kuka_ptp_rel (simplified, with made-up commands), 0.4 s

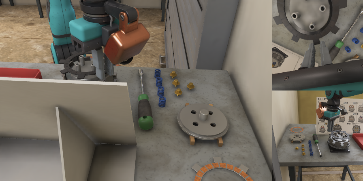R joints -23 1 105 0 74 -17, 616 229 101, 0 0 -100, -64 77 0, 13. Camera 1064 285 391, -79 2 -61, 3 100 0

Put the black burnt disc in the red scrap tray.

PTP_REL {A1 0.73, A2 -0.52, A3 -1.00, A4 0.00, A5 1.50, A6 -1.23}
GRIP(0.0)
